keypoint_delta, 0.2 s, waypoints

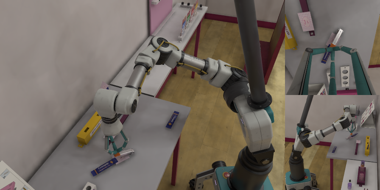R -146 877 614, 0 100 0, 49 0 -87, 0, tips 0 -4 197, 4 2 198, -3 3 197. Base. Camera 947, -3 68 74, 100 4 0

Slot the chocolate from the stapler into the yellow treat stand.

R500500500490501518510501482t500482502i509506502m490505502 B500500500
